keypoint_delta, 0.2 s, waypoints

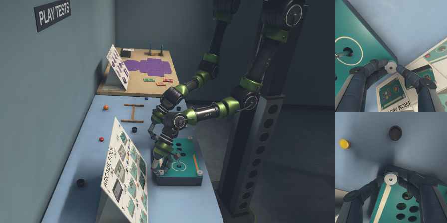R 14 741 1140, 1 100 1, 88 -2 47, 30, tips 0 -24 146, 12 23 147, -12 23 147. L 34 741 869, 1 100 1, -65 2 -76, 17, tips 0 19 145, 12 -16 147, -12 -15 146. Base. Camera 820, 4 46 89, 100 -8 0

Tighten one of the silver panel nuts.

R500499501507500489485502503t500500500i500500500m500499500 L501499500502499513490501482t500490496i500506498m500507498 B500500500
